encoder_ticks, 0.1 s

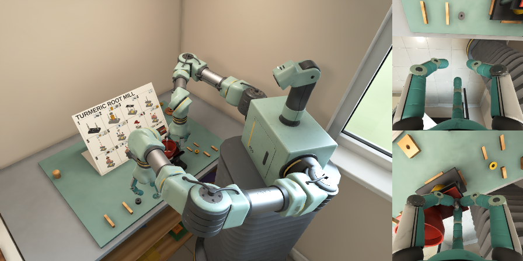R joints 98 62 -100 139 -122 103 73, 334 -263 145, 0 0 -100, -88 47 0, 16, tips 0 -17 133, 13 7 132, -13 8 132. L joints 106 12 -100 89 -105 101 -74, 498 3 222, 0 0 -100, -46 -89 0, 41, tips 0 28 147, 25 -14 147, -25 -14 147. Torso joints 380. Base. Camera 527 547 986, -23 -71 -67, -96 26 6
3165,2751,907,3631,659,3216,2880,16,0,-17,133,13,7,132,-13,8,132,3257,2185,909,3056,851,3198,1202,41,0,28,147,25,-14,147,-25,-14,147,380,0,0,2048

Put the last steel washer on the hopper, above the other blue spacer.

3165,2752,907,3631,659,3216,2880,0,0,-16,132,12,6,131,-11,6,131,3257,2185,909,3055,851,3198,1202,41,0,28,147,25,-14,147,-25,-14,147,380,0,0,2048
